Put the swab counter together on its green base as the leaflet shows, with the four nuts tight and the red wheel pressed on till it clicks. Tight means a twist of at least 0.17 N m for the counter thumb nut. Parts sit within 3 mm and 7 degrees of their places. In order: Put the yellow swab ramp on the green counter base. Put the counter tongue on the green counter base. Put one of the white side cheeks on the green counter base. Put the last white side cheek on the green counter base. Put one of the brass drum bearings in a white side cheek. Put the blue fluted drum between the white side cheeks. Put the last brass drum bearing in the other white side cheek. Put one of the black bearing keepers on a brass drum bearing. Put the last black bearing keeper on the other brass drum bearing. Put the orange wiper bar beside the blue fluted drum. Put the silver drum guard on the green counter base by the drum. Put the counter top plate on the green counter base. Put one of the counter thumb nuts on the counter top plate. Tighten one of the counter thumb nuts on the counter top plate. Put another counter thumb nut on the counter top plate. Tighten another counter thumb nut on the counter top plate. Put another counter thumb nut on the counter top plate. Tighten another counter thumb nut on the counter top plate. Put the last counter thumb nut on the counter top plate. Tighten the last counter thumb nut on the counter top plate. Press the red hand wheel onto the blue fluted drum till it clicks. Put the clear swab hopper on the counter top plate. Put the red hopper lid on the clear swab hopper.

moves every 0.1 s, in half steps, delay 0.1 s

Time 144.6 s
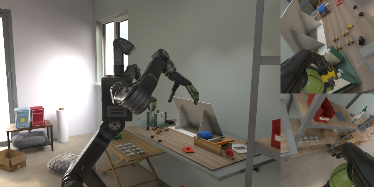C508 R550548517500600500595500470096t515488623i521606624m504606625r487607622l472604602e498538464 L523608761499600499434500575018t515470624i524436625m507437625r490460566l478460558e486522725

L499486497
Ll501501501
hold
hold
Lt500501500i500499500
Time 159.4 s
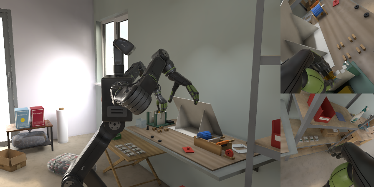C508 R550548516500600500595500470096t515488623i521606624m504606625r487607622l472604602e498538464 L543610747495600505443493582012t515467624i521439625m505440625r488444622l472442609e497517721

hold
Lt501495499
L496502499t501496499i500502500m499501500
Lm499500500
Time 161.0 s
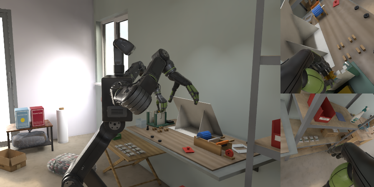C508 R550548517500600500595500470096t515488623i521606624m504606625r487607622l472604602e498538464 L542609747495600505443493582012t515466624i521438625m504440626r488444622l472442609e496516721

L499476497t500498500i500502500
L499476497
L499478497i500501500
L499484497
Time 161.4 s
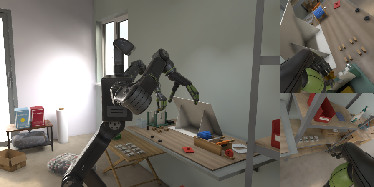C508 R550548517500600500595500470096t515488623i521606624m504606625r487607622l472604602e498538464 L542604747495600505443493582013t515467625i521438626m504440626r488444622l472442609e496513720

Lt500498499
hold
Lt500499499
hold
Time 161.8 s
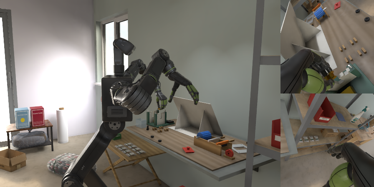C508 R550548517500600500595500470096t515488623i521606624m504606625r487607622l472604602e498538464 L542603747495600505443493582013t515467624i521438626m504440626r488444622l472442609e495512719

L502498488
L507498469
L512496438503500499500t500498500e504460478
L512494409505500498500t500497500e499442468
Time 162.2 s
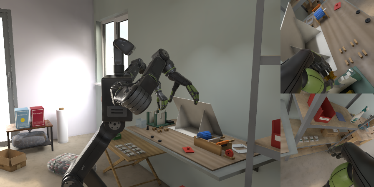C508 R550548517500600500595500470096t515488623i521606624m504606625r487607622l472604602e498538464 L543603743495600505443493582013t515467624i521438626m504440626r488444622l472442609e496511719

L505494385508500496500i500502499e490434462
L494494375508500496500e482436462
L496494375506500496500t500498499e488448464
L514496384506500496500i500501500e495466473
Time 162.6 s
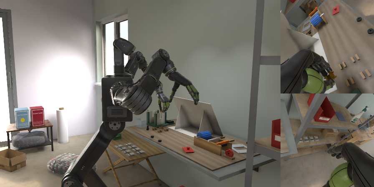C508 R550548516500600500595500470096t515488623i521606624m504606625r487607622l472604602e498538464 L544603719498599510443490582013t515467625i521438625m504440626r488444622l472442609e494498711

L542514407508500496500e515496493
L565546436508500496500e548532509
L563578455506500496500e563558519
L543600456506500496500
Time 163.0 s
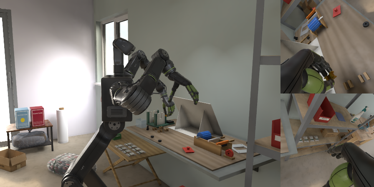C508 R550548516500600500595500470096t515488623i521606624m504606625r487607622l472604602e498538464 L554609701500599516443487581013t515467624i521438626m504440626r488444622l472442609e498496708

L523600455506500496500
L512586460504500495500
L506566470504498495500
L502546484
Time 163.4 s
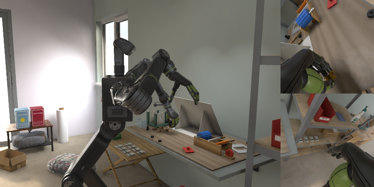C508 R550548516500600500595500470096t515488623i521606624m504606625r487607622l472604602e498538464 L560629692503598520443485581013t515467624i521438626m504440626r488444622l472442609e510512712

L500526494
L500510500
hold
hold
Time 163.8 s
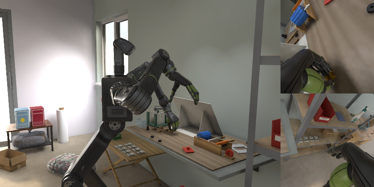C508 R550548516500600500595500470096t515488623i521606624m504606625r487607622l472604602e498538464 L560635691504598521442485580013t515467624i521438626m504440626r488444622l472442609e511518714

hold
hold
hold
L497498501
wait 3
L498500499
L498504499
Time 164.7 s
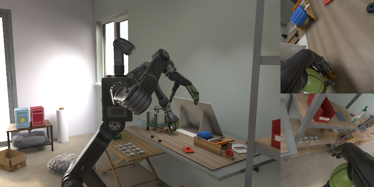C508 R550548516500600500595500470096t515488623i521606624m504606625r487607622l472604602e498538464 L560635691504598521442485580013t515467624i521438626m504440626r488444622l472442609e511518715

L497508501
L497508501
L497508501501500498500
L498508499
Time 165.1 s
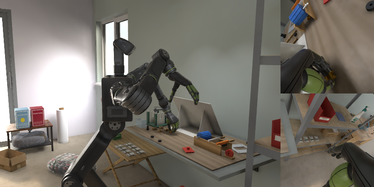C508 R550548516500600500595500470096t515488623i521606624m504606625r487607622l472604602e498538464 L560637691504598521442485580013t515467624i521438626m504440626r488444622l472442609e511520715

L498508499
L498508499
L498508499499500497500
L498498499500500500500
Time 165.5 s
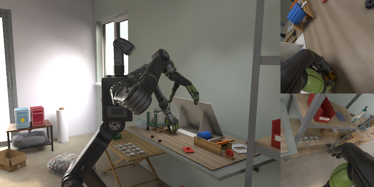C508 R550548516500600500595500470096t515488623i521606624m504606625r487607622l472604602e498538464 L560639691505598521442486580013t515467624i521439625m504440626r488444622l472442609e511522716

hold
L499498502500500500500
Lt501498500
hold
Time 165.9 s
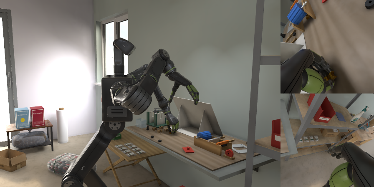C508 R550548516500600500595500470096t515488623i521606624m504606625r487607622l472604602e498538464 L560639691505598521442486580013t515467624i521439625m504440626r488444622l472442609e511523716

L498498499
hold
hold
Lt500499500
Lt500502500i500498500m500498500r500498500l500498500
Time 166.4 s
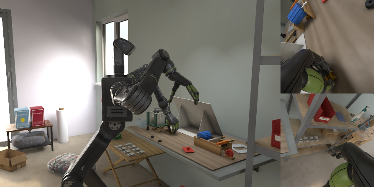C508 R550548516500600500595500470096t515488623i521606624m504606625r487607622l472604602e498538464 L560639691505598521442486580013t515467625i521439625m504440626r488444622l472442609e511523716

Lt500504500i500496500m500496500r500496500l500496500
Lt500507500i500493500m500493500r500491500l500493500
Lt500505500i500493500r500490500l500492500
Li500494500l500492500
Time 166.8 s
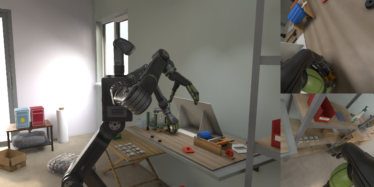C508 R550548516500600500595500470096t515488623i521606624m504606625r487607622l472604602e498538464 L560639691505598521442486580023t515472625i521435625m504435625r488438622l472437609e511523716

hold
L498496499
L498486499i500497501
L497472501t500499500i500501501
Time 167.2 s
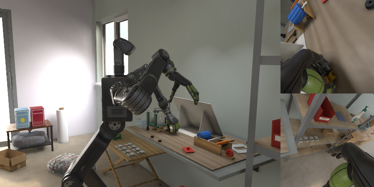C508 R550548516500600500595500470096t515488623i521606624m504606625r487607622l472604602e498538464 L560638691505598521442486580027t515474625i521430625m504433626r488433622l472431609e511522716

L498458499i500503500
L498448499
L498444499
L496446499i500501500
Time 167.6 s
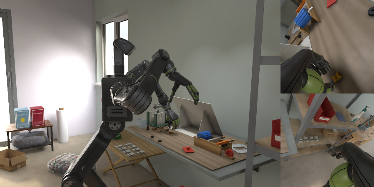C508 R550548516500600500595500470096t515488623i521606624m504606625r487607622l472604602e498538464 L560629691505598521442486580025t515473625i521432625m504433626r488432622l472431609e509515714

L498456499500500500500
L498470499
hold
hold
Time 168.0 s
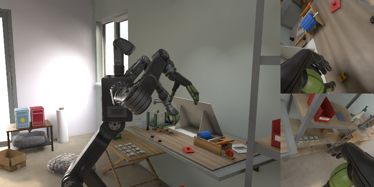C508 R550548516500600500595500470096t515488623i521606624m504606625r487607622l472604602e498538464 L560621691505598521442486580025t515473625i521433625m504433626r488432622l472431609e507507711

hold
hold
L499494504487494502500t500503500i500497500m500497500r500497500l500497500
L498490506473488503500
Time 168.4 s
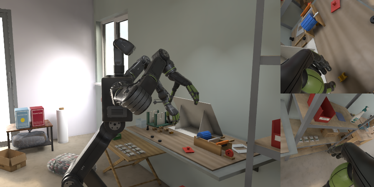C508 R550548516500600500595500470096t515488623i521606624m504606625r487607622l472604602e498538464 L560621691504598520442487580025t515473625i521433625m504433626r488432622l472431609e507506711

L497490508471486504500
L496492505475488504500
L497494503484492503500
hold
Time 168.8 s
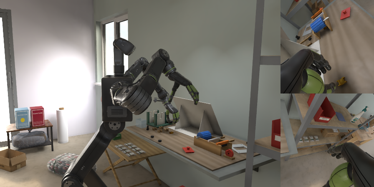C508 R550548516500600500595500470096t515488623i521606624m504606625r487607622l472604602e498538464 L559620691500600501434500575031t515476625i521430625m504430626r487430622l472428609e504509715

hold
hold
L498520499
L496540501503502499500
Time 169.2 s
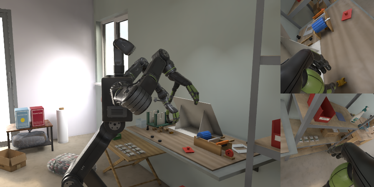C508 R550548516500600500595500470096t515488623i521606624m504606625r487607622l472604602e498538464 L560620691500600500434500575031t515476625i521430625m504430626r487430622l472428609e503510715

L495554502
L496556501500502500500
L496554501500502500500
L497546501
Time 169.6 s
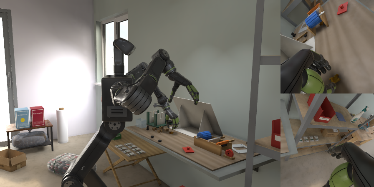C508 R550548516500600500595500470096t515488623i521606624m504606625r487607622l472604602e498538464 L559632691500600500435500576031t515476625i521430625m504430626r487430622l472428609e505519718

L500534500
L498524499
hold
hold
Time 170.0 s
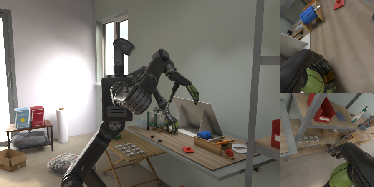C508 R550548516500600500595500470096t515488623i521606624m504606625r487607622l472604602e498538464 L559639691500600500435500576031t515476625i521430625m504430626r487430622l472428609e507526720

L498498499
hold
Lt500498500i500502500m500501500r500504500l500504500
Lt501491498i500504499m500503499
Lt500497500i500504500m500504500
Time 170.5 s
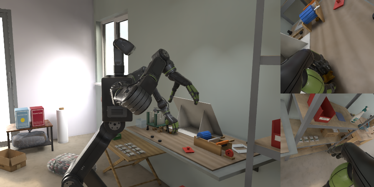C508 R550548516500600500595500470096t515488623i521606624m504606625r487607622l472604602e498538464 L559639691500600500435500576030t515476625i521430625m504430626r487430622l472428609e507527720

L498500499t501490498i500505499m500503499
Lt500502500i500501500m500502500
Lt500502500
L498500499
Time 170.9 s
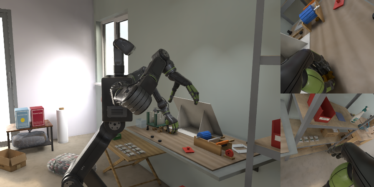C508 R550548516500600500595500470096t515488623i521606624m504606625r487607622l472604602e498538464 L559639691500600500435500576018t516468623i521436625m504434625r487433622l472432609e507527720

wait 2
L499500502
hold
Lt499501501
L498500499
